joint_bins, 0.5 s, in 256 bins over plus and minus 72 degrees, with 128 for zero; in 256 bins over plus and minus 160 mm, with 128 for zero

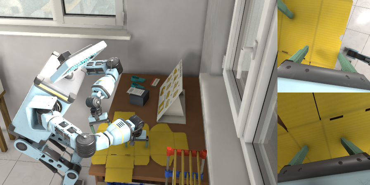R joints 120 44 -90 90 96 -80 -46, 573 -220 18, -1 20 -98, -100 -2 1, 110. L joints 137 -4 -104 114 74 -66 35, 358 -128 27, 25 -25 -93, -97 -5 -25, 98. Torso joints 297. Base. Camera 670 -1514 1253, -5 83 -55, 100 6 -1

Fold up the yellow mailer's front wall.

128 128 128 128 128 128 129 255 126 127 126 128 125 128 131 232 128 128 128 128
